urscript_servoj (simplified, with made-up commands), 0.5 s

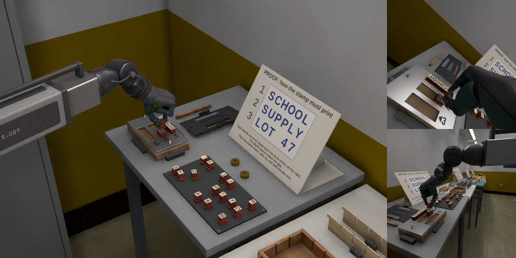R joints -23 87 80 -12 -52 20, 672 251 87, 0 0 -100, 99 13 0, 0, tips 15 35 122, 16 61 122, 7 32 70, -8 28 64, -17 31 56. Torso joints 693. Base. Camera 237 -1026 963, 32 76 -56, 91 -41 -4
servoj([-0.4036, 1.5256, 0.080, -0.2058, -0.9093, 0.3512])
rq_move(255)
set_thumb([0.015, 0.035, 0.122])
set_index([0.016, 0.061, 0.122])
set_middle([0.007, 0.032, 0.070])
set_ring([-0.008, 0.028, 0.064])
set_little([-0.017, 0.031, 0.056])
set_torso([0.693])
set_base([0.000, 0.000, 0.0000])

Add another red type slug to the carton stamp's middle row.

servoj([-0.4526, 1.4914, 0.087, -0.2407, -0.8850, 0.4191])
set_thumb([0.016, 0.050, 0.116])
set_index([0.018, 0.048, 0.118])
set_ring([-0.008, 0.028, 0.063])
set_little([-0.016, 0.031, 0.057])
